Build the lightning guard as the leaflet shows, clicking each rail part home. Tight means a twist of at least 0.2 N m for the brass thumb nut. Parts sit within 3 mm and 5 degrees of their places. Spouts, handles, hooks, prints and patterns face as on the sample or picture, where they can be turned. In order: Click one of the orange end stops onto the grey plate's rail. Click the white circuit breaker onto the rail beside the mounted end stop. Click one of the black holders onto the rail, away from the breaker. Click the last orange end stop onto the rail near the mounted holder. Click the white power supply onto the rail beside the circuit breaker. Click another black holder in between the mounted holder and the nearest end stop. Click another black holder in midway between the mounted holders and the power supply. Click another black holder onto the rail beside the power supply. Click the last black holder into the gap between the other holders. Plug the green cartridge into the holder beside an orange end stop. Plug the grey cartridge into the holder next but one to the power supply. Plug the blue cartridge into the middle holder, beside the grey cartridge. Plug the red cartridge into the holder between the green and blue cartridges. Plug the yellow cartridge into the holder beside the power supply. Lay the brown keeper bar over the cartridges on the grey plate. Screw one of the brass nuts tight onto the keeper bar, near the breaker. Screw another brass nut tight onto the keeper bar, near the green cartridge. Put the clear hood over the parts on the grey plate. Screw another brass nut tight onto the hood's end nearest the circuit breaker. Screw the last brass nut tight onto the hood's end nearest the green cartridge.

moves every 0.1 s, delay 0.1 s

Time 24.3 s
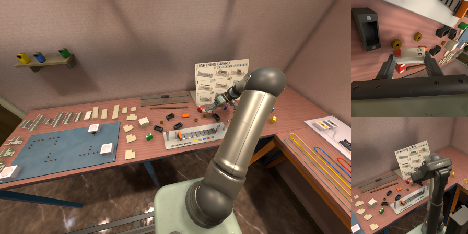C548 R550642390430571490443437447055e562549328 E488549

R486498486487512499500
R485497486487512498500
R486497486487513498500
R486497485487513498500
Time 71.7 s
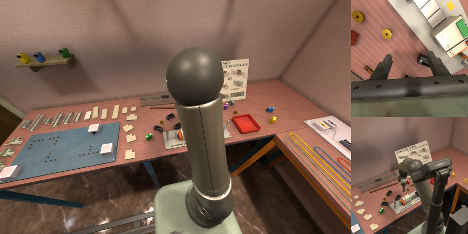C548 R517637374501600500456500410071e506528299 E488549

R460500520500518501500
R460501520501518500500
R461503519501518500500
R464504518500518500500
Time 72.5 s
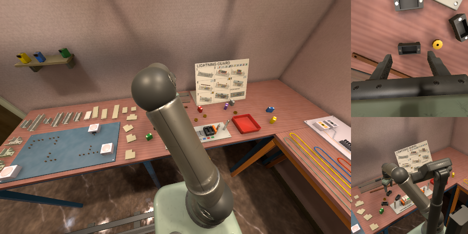C548 R489641388500600499419500441071e486540308 E488549

hold
hold
hold
R501512501
R501523501
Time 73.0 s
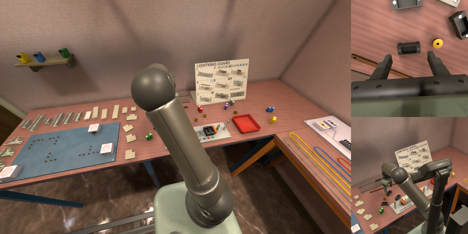C548 R488641388500600499419500442071e486541308 E488549

R500527501
R501524500501500500500e492510508
R500518501
R499511500
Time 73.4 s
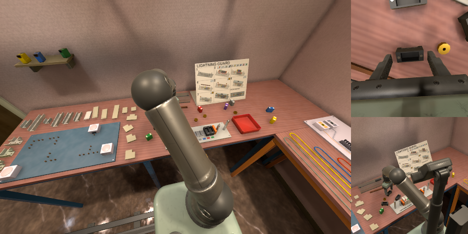C548 R489652388500600500419500442071e483545312 E488549

hold
R500501500
R500500500500500500460
R500500500500500500460
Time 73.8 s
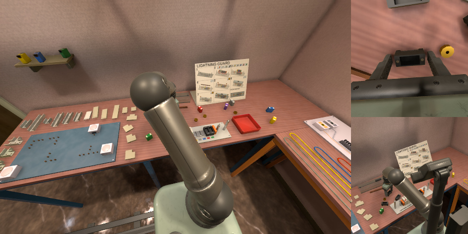C548 R489654388500600500419500442071e482546313 E488549

R500500500500500500460
R500500500500500500490
R500500500500500500490
R500500500500500500490
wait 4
R500491500500498500500
R502483498500495500500
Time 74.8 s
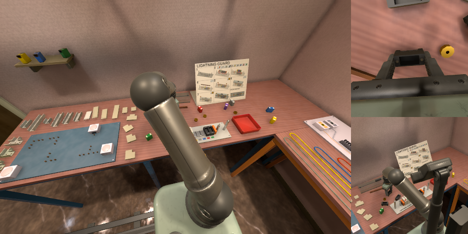C548 R489655389500600500419500442055e482546313 E488549

R510479491500490500500
R519480485500486500500
R526481479500483500500
R530483476499482499500
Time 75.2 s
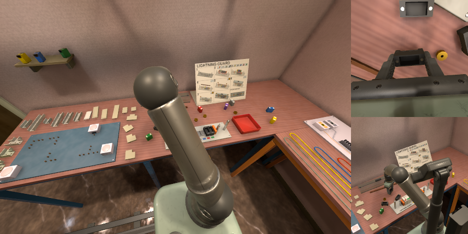C548 R493646385500600501428500431055e488539308 E488549

R532484474499482499500
R533485474500483500500
R533484474500483500500e529481477
R533484474499482500500e529483476
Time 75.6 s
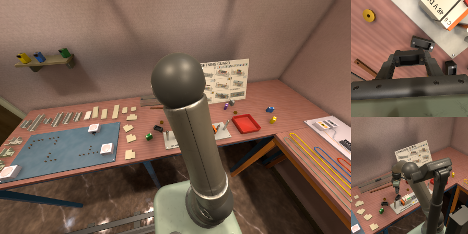C548 R507639374500600500449501414055e501529299 E488549

R532485473499482500500e532485475
R533486474500483500500
R530490476500483499500
R527496479500482499500
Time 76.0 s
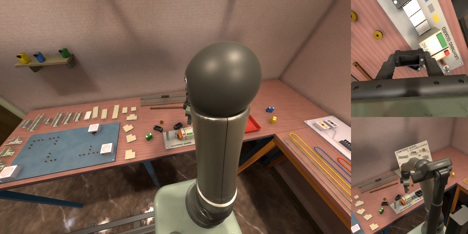C548 R521633362500600500474500403055e516523288 E488549

R521505483499482500500
R516513486499483500500
R510523491500483499500
R507528495500484499500
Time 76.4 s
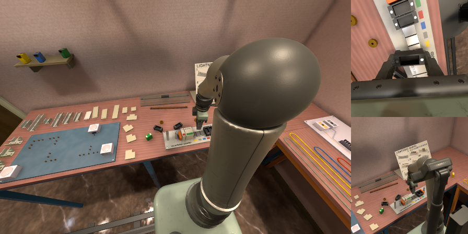C548 R531634354500600500501500400055e523521283 E488549

R503526499500488500500
R501519500500492500500
R500510500500496500500
hold
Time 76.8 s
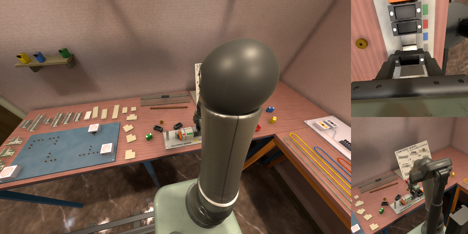C548 R533645353501600500520500402055e518523290 E488549

hold
hold
R500506499
R500512498
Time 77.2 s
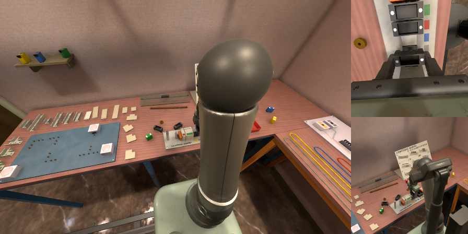C548 R533646353501600500521500402055e518523291 E488549

R500512499
R499509499
R500508500
R500510500500500501500e494504509
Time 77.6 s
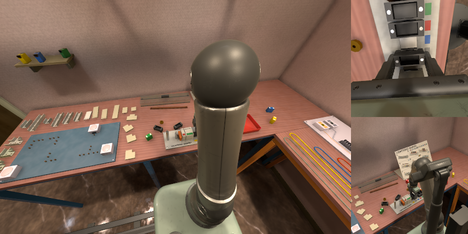C548 R533650353501600500521500402055e516524295 E488549

R500514500
R500516500
R500516500
R500501501
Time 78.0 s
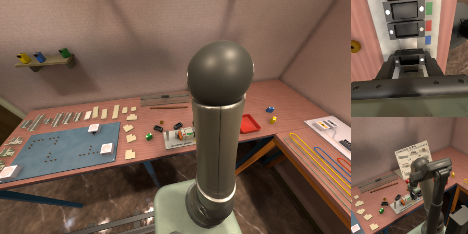C548 R533652353500600500521500402055e515525296 E488549

hold
hold
hold
hold
R500500501
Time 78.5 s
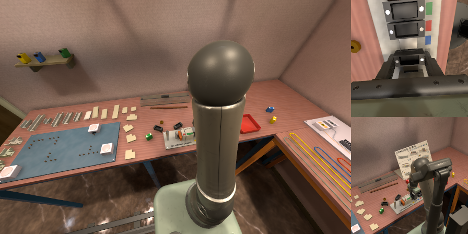C548 R533652353500600500521500402055e515525296 E488549

R500499501
hold
hold
R500499501500500500511
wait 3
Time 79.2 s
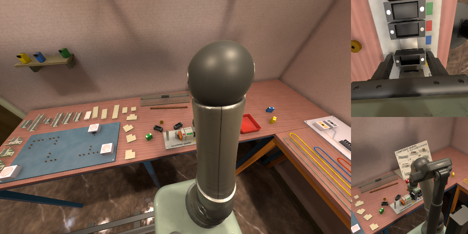C548 R533652353500600500521500402066e515525296 E488549

R500495500
R500487500
R498478500500497500500
R494469501500491500500
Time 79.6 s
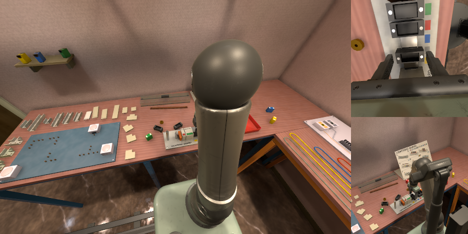C548 R533648353500600500522500402066e516524293 E488549

R484470502500487500500
R469480505500484500500
R458490507500483500505
R452495507500482500500
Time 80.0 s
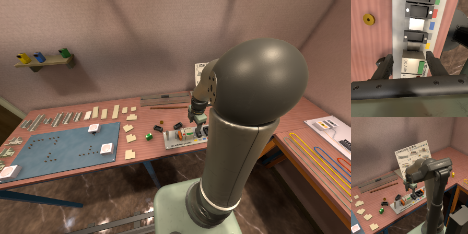C548 R525637354500600500539500408066e521521284 E488549

R451497507500482500500
R450497508500483500500
R450497507500483500500e478504507
R450498507500483500500e477505507
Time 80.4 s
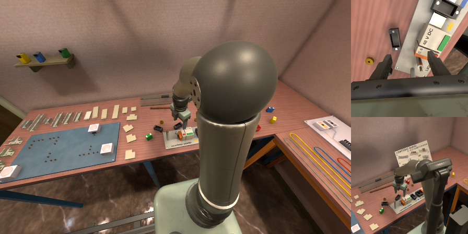C548 R501635358500600500564500423071e515522286 E488549

R451499508500483500500e478507508
R452499508500483501500e479508509
R456502506500483501500
R464509505500484500500
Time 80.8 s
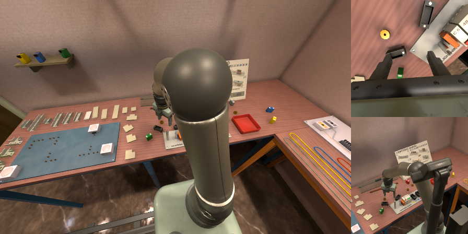C548 R479635361500600500582500443071e505525289 E488549

R475513504500486500500
R486515502500490501500
R495512501500494501500
R499506501
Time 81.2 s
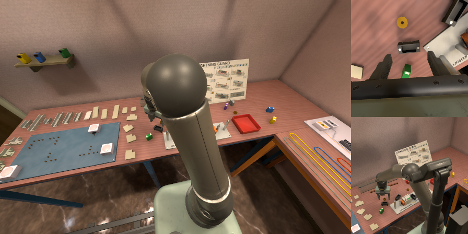C548 R470640362500600500591500459071e498529294 E488549

hold
hold
hold
R500512499
R500523499
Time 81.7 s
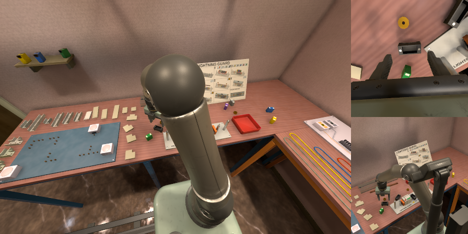C548 R470641362500600500592500460071e498529295 E488549

R500527500
R501525500
R500518500
R500511500
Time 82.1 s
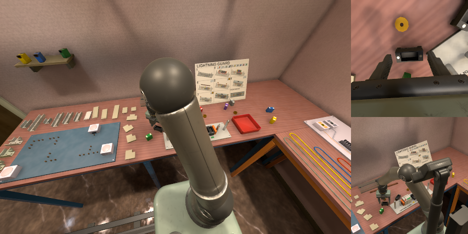C548 R470652362500600500592500460071e494532299 E488549

hold
hold
R500500500
R500500500500500500460
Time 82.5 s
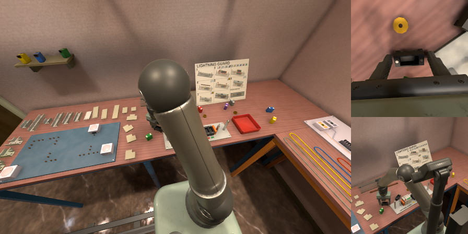C548 R470655362500600500592500460071e493533301 E488549

R500500500500500500460
R500500500500500500460
R500500500500500500490
R500500500500500500490
R500500500500500500490
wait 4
R500491500500502500500e499498494
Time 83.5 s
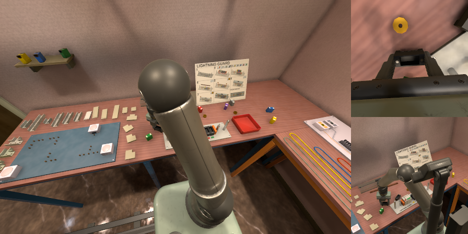C548 R470655362500600500592500460055e493533301 E488549

R500482500500504500500
R504472499500509500500
R511466498500513500500
R524468495500515500500
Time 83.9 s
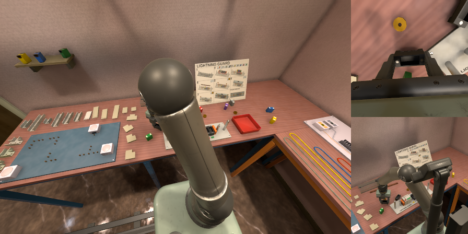C548 R471648362500600500588500453055e495531296 E488549

R536475493500517500500
R544481492500517500500
R546485491499516499500
R547486491499516499500
